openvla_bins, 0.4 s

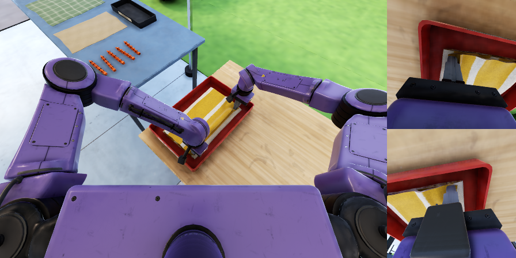R 227 -119 765, 1 44 90, 74 60 -30, 0. L 6 100 655, 0 44 90, -74 -60 30, 0. Base. Head 0 64. Camera 663, 0 -44 -90

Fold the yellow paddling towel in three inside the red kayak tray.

128 128 128 128 128 128 1 128 129 130 128 128 128 1 128 128 128 128 128
